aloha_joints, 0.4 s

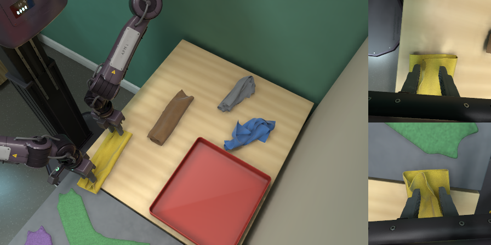R joints -4 43 -43 96 -26 -50 -21, 337 -216 829, 22 0 -98, -97 -13 -21, 32. L joints 52 7 -118 81 -46 -44 76, 305 -13 829, 21 0 -98, 97 13 20, 32. Torso joints 947. Base. Camera 817 -381 1957, -24 42 -88, 85 53 2
[0.912, 0.124, -2.058, 1.417, -0.808, -0.760, 1.331, 0.29, -0.076, 0.752, -0.752, 1.677, -0.447, -0.872, -0.366, 0.29, 0.947, 0.000, 0.000, 0.000]

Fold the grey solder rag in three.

[0.912, 0.129, -2.013, 1.376, -0.864, -0.655, 1.307, 0.29, -0.069, 0.737, -0.713, 1.661, -0.533, -0.875, -0.336, 0.29, 0.947, 0.000, 0.000, 0.000]
